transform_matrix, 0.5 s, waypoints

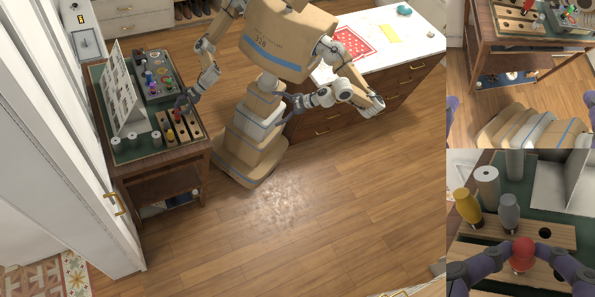R 589 -180 1003, 70 -26 -67, -35 -94 0, 16, tips 0 -14 145, 0 19 146. L 355 222 1148, 26 -69 -67, -61 -66 44, 126, tips 0 75 146, 0 -74 147. Base. Camera 1260 525 2224, -45 -28 -85, -63 77 8
right matrix: 0.625 -0.353 0.696 0.589 -0.237 -0.936 -0.261 -0.180 0.743 -0.002 -0.669 1.003; gripper: 0.016; thumb: 0.000 -0.014 0.145; index: 0.000 0.019 0.146
left matrix: 0.750 -0.609 0.258 0.355 -0.296 -0.657 -0.693 0.222 0.591 0.444 -0.673 1.148; gripper: 0.126; thumb: 0.000 0.075 0.146; index: 0.000 -0.074 0.147
base: 0.000 0.000 0.000

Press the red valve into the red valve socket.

right matrix: 0.623 -0.362 0.694 0.571 -0.244 -0.932 -0.267 -0.212 0.744 -0.003 -0.669 1.102; gripper: 0.001; thumb: 0.000 0.017 0.126; index: 0.000 -0.028 0.114
left matrix: 0.751 -0.609 0.256 0.355 -0.296 -0.657 -0.694 0.223 0.591 0.445 -0.673 1.147
base: 0.000 0.000 0.001
